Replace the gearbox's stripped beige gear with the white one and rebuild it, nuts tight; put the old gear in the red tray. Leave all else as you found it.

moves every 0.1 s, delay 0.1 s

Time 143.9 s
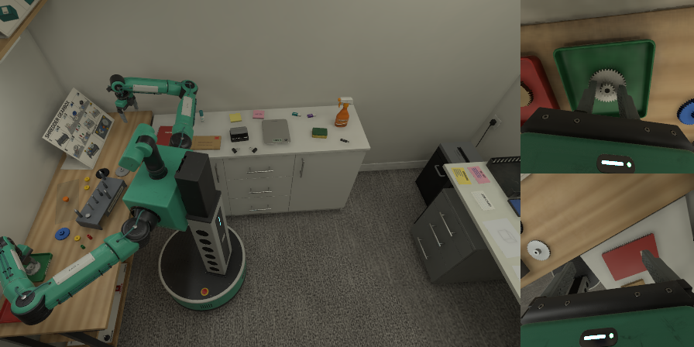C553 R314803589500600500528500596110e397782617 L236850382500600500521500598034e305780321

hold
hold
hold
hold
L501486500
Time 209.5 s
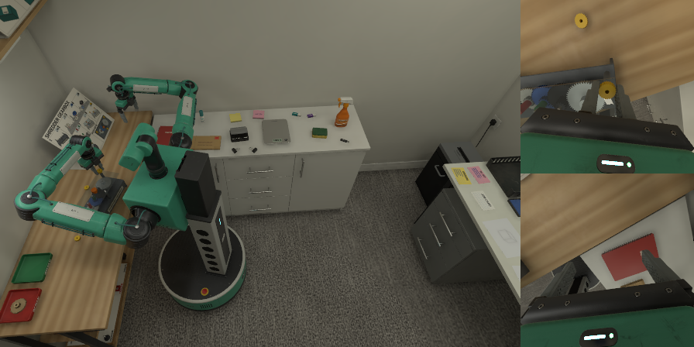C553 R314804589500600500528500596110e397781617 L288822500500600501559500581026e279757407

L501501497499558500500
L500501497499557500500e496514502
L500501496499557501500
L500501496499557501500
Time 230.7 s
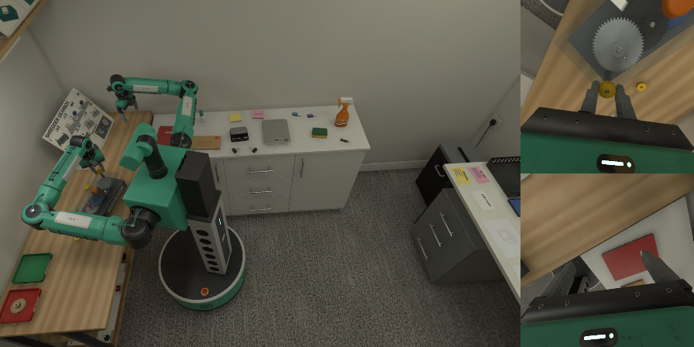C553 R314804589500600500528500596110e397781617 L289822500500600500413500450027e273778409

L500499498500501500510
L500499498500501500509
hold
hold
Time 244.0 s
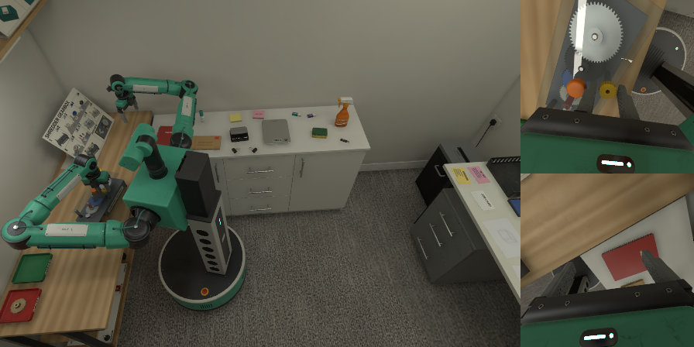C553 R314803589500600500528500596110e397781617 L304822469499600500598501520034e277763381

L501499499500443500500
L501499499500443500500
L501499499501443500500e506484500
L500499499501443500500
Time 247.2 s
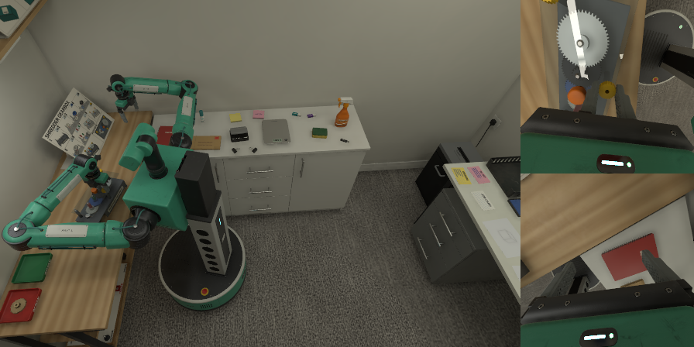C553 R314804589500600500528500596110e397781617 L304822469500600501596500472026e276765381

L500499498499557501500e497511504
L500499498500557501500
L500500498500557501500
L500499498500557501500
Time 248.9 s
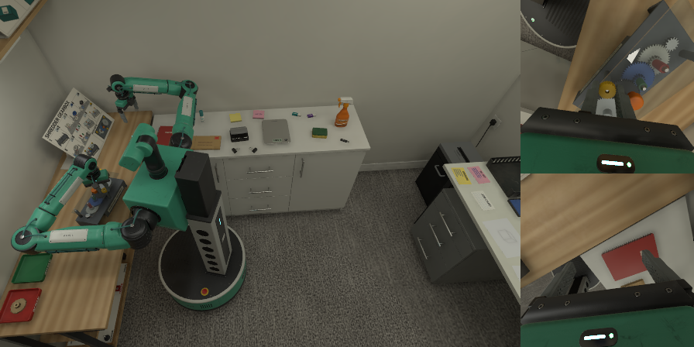C553 R314804589500600500528500596110e397781617 L304822469500600500405500468026e273783384

L500499499500500500508
hold
hold
L501500498500487501500e501494500
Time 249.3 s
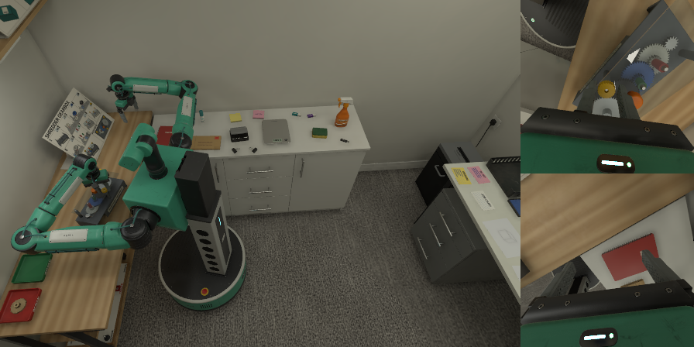C553 R314804589500600500528500596110e397781617 L304822469500600500405500469034e273783384

L501500498500465500500
L501499499501449500500
L501499499501443500500e502489499
L501499499500442500500
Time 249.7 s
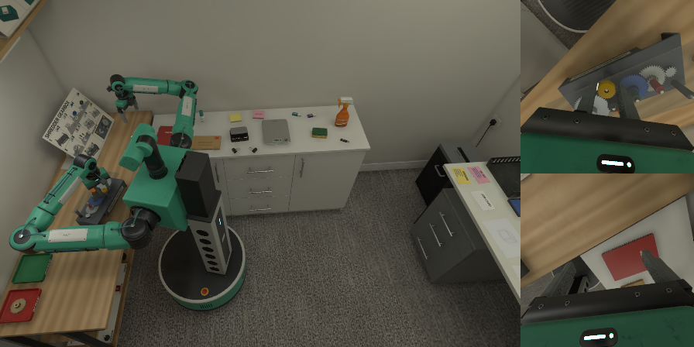C553 R314804589500600500528500596110e397781617 L304822469500600500434500425034e273780383

L501499499500442500500
L501500499501443500500e502489497
L501499499501443500500
L501499499500443500500e503485500
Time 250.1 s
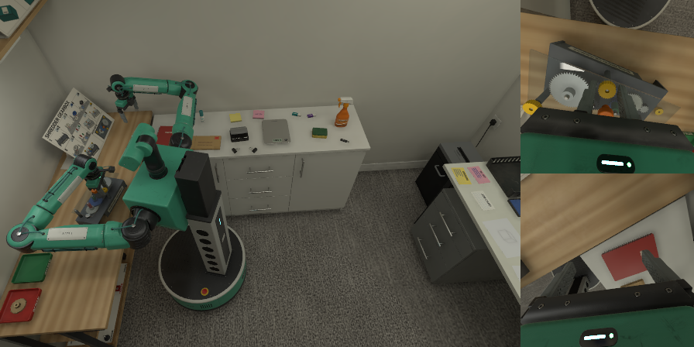C553 R314804589500600500528500596110e397781617 L304822469500600500511500401034e274775382

L501499499500443500500
L501499499501443500500
L501499499501443500500e503487498
L500499498500443500500
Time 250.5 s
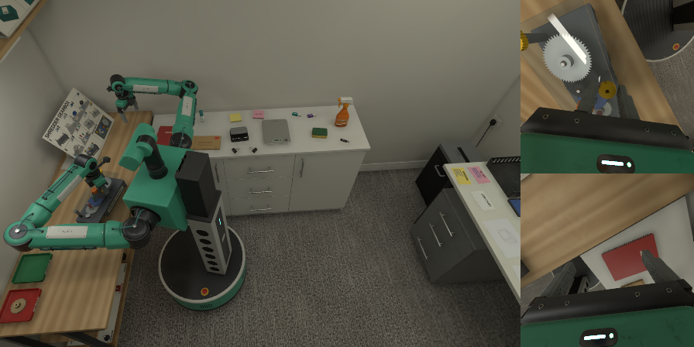C553 R314804589500600500528500596110e397781617 L304822469500600500581500441034e275769381

L500499499500443500500
L501499499501442500500e504487499
L501499499501442500500
L501499499501442499500e505485498
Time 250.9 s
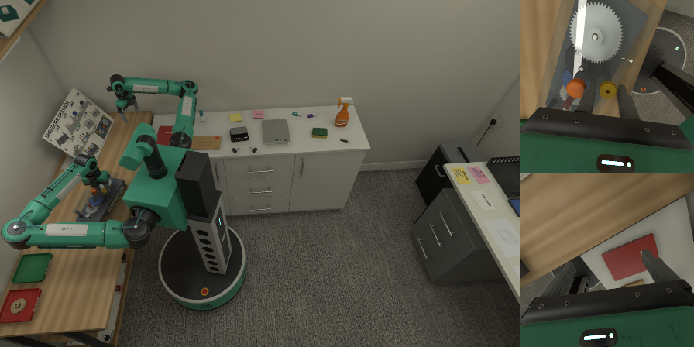C553 R314804589500600500528500596110e397781617 L304822469499600500598501521034e277763381

L501499499501443499500
L501499499500443500500
L501500499500443500500e506483501
L501499499501443500500
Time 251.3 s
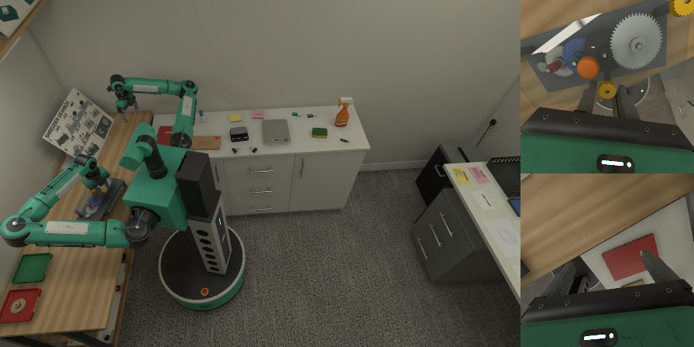C553 R314804589500600500528500596110e397781617 L304822469500600500551500586034e279757381

L501499498501442500500
L501499498501443500500e508482502
L500499499500443500500
L501499499500452500500
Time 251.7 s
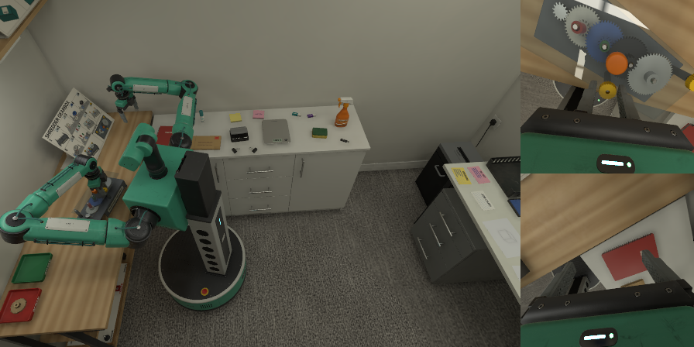C553 R314803589500600500528500596110e397781617 L304822469500600500471500596034e282749381

L501500499500467500500
L501499499501482500500
hold
hold
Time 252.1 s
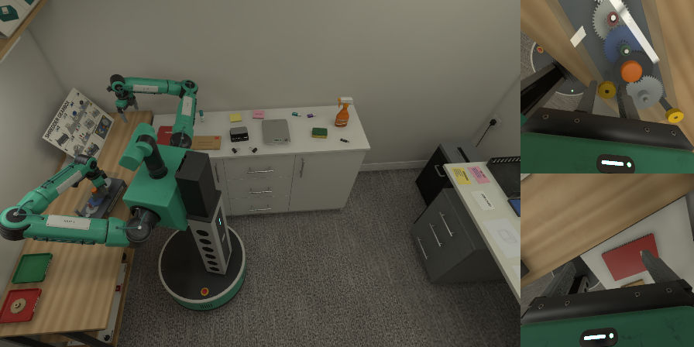C553 R314804589500600500528500596110e397781617 L304822469500600500433500575034e284744381

hold
L501500499500500500466
hold
hold
hold
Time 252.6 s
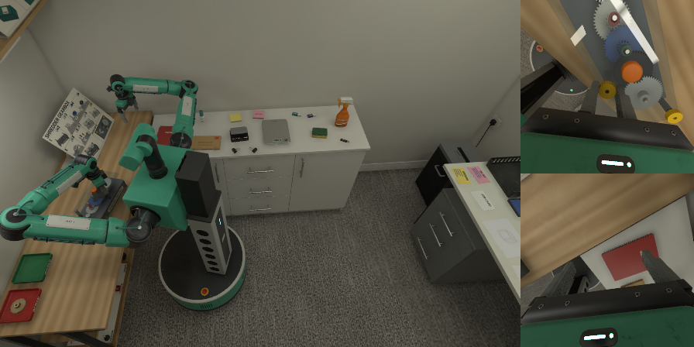C553 R314804589500600500528500596110e397781617 L304822469500600500433500575027e284744381

L500499499500513500500e499502501
L500499499500535500500
L500499499500550501500
L500499499500556501500
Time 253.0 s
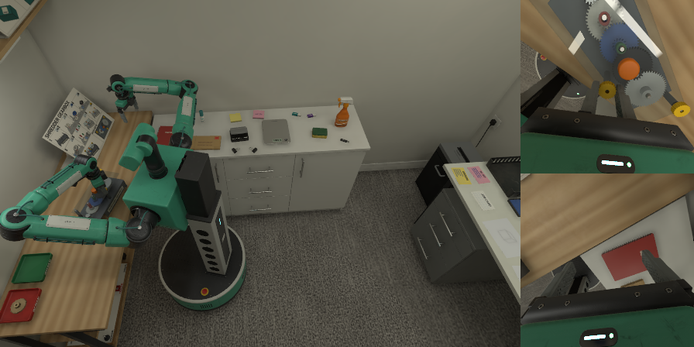C553 R314804589500600500528500596110e397781617 L304822469500600500451500587026e284746381

L500499499500557500500e492518500
L500499499500557500500
L500499499499556501500
L500499499500556501500
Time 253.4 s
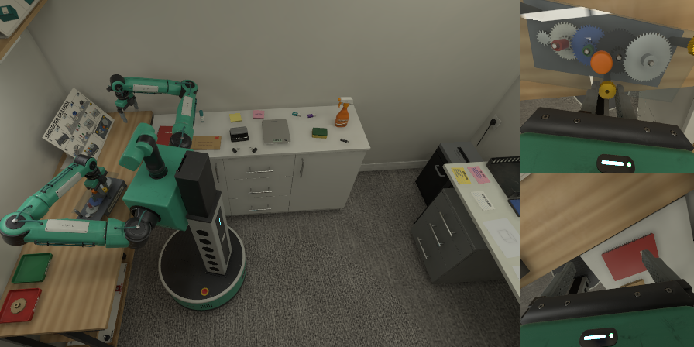C553 R314803589500600500528500596110e397781617 L304822469500600500531500595026e280754380

L500499499500557501500e495515501
L500499499500557501500
L500499499499557501500
L500499499499557501500e495514502
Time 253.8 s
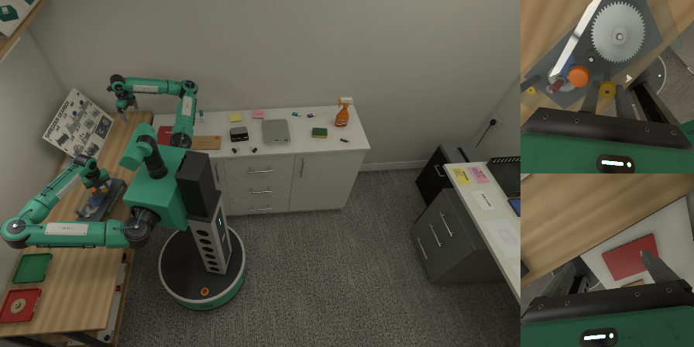C553 R314804589500600500528500596110e397781617 L304822469500600501590499543026e278761380

L500499499500557501500
L500499499500557501500
L500499498500557501500e497512502
L500499498500557501500
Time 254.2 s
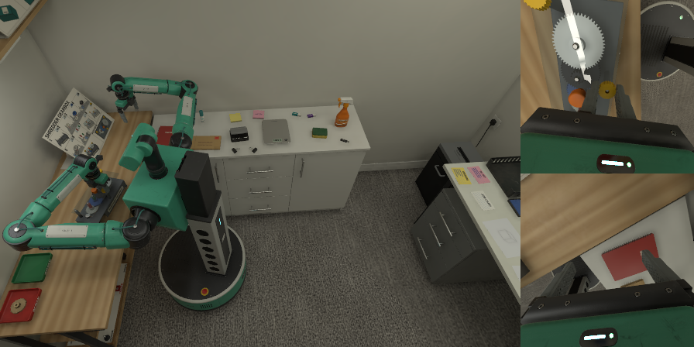C553 R314804589500600500528500596110e397781617 L304822469501600500593499462026e276768381

L500499499500557501500
L500499499500556501500
L500499499500556501500e497512502
L500499499500557501500
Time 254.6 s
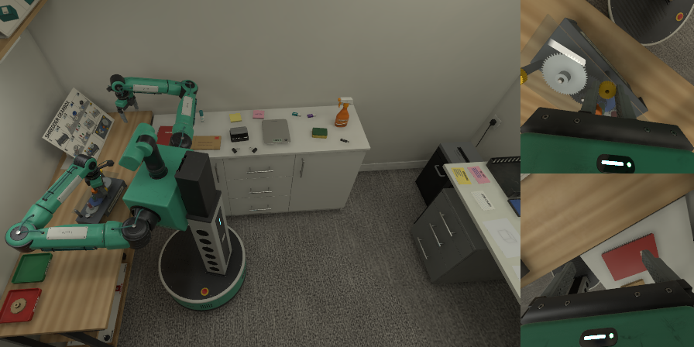C553 R314804589500600500528500596110e397781617 L304822469501600500535500406026e274773382

L500499499500557501500
L500499499500557501500e498510501
L500499499500557501500
L500499498500557501500
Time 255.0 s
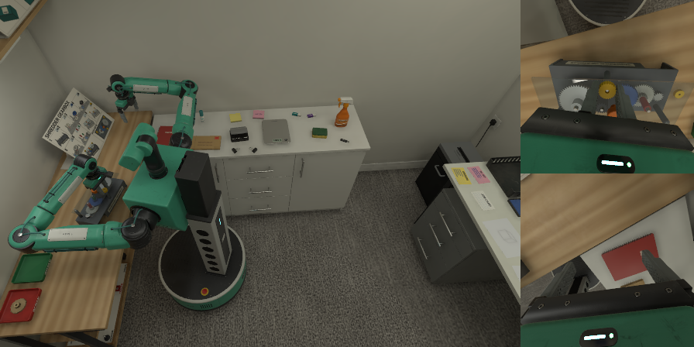C553 R314804589500600500528500596110e397781617 L304822469500600500456500410026e273778383

L500499498500550501500
L500499498500537500500e499506500
L500499499500522500500
L500499499500510500500
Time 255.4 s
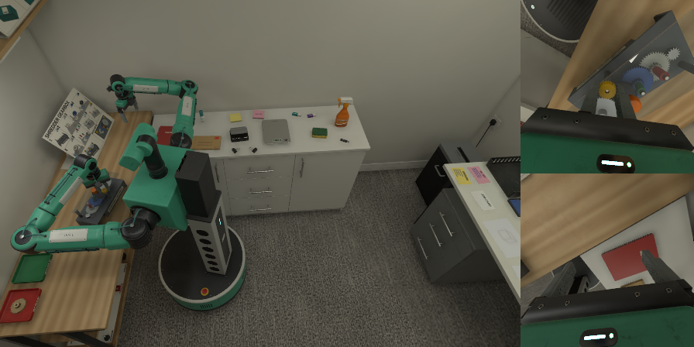C553 R314804589500600500528500596110e397781617 L304822469500600500408500460026e273782383

hold
hold
L500499498500499501510
L500499498500499501508
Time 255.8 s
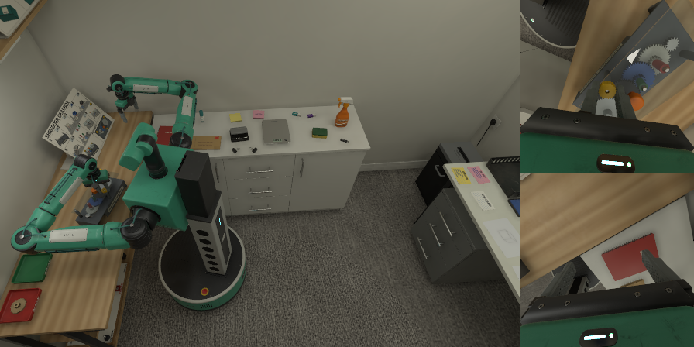C553 R314804589500600500528500596110e397781617 L304822469500600500405500469026e273782383

hold
L501499499500500500500
L502499500500496500500
L501499500500477500500
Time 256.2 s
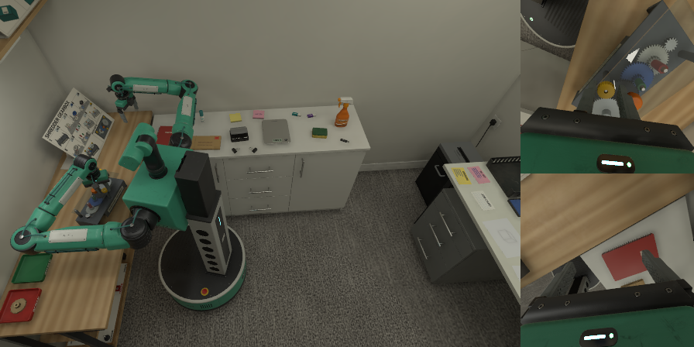C553 R314804589500600500528500596110e397781617 L304822469500600500405500468034e273782383

L501500499501456500500
L501499498501445500500e502489496
L501499498500443500500
L501499499500443500500
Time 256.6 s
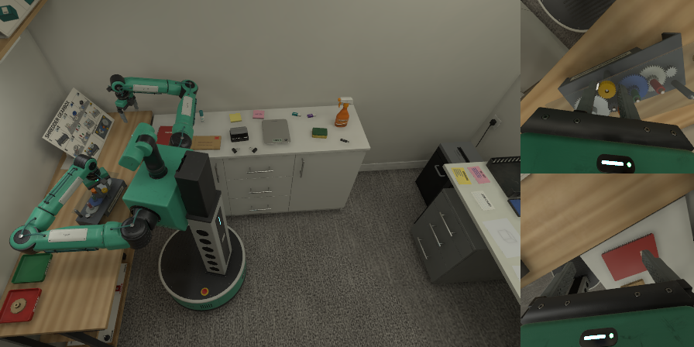C553 R314804589500600500528500596110e397781617 L304822469500600500434500425034e273779383

L501499500501442500500e502488499
L501500499501443500500
L501499498501443500500
L501500498500443499500e503487499
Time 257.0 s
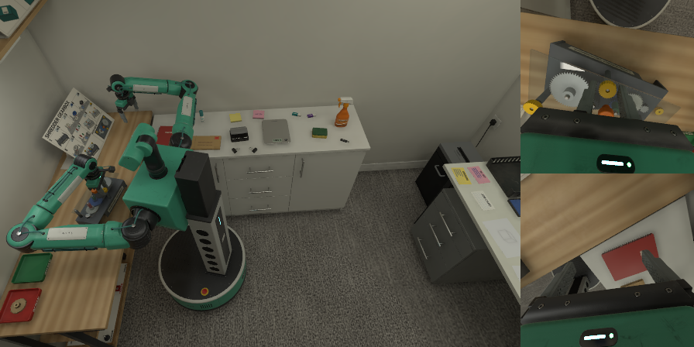C553 R314803589500600500528500596110e397781617 L304822469500600500511500401034e274774382

L501499499500442499500
L500499499500442500500
L501499499501443500500
L501499499501443500500e504486499
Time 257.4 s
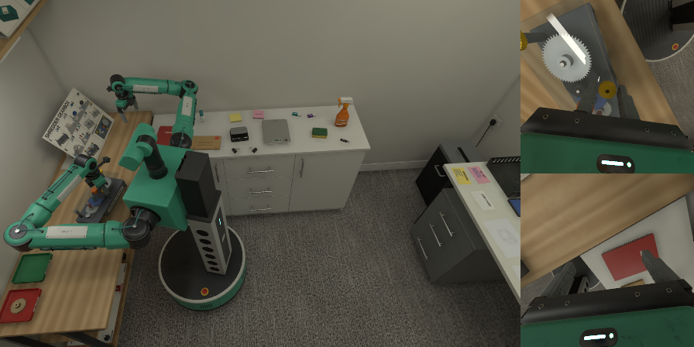C553 R314804589500600500528500596110e397781617 L304822469500600500581500441034e275769381

L501499499501442500500
L501499499500442500500
L501499499500443500500e504485500
L500499499500443500500
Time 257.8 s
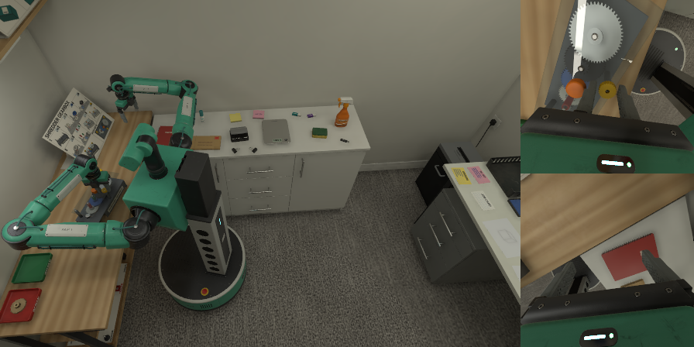C553 R314804589500600500528500596110e397781617 L304822469500600500598500520034e277763381

L501499499501443500500e506483500
L501499499501442500500
L501499498501442500500
L501499499501443500500e506484500
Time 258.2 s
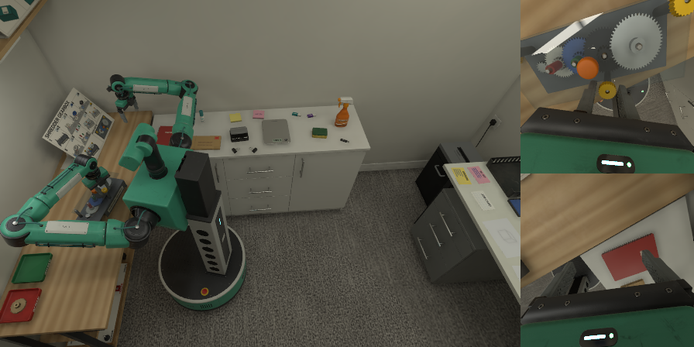C553 R314804589500600500528500596110e397781617 L304822469500600500551500586034e279756381

L501499499501443500500
L501499499501443500500e508482502
L501500499501445500500
L501499499500459500500
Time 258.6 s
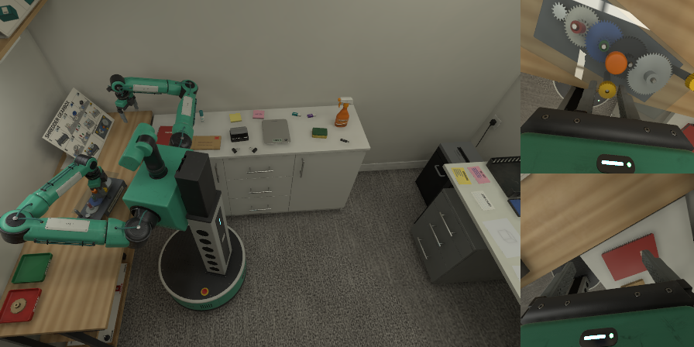C553 R314804589500600500528500596110e397781617 L304822469500600500471500596034e282749381

L501499499500475499500
L500499499501488500500
hold
L501499498500500500500
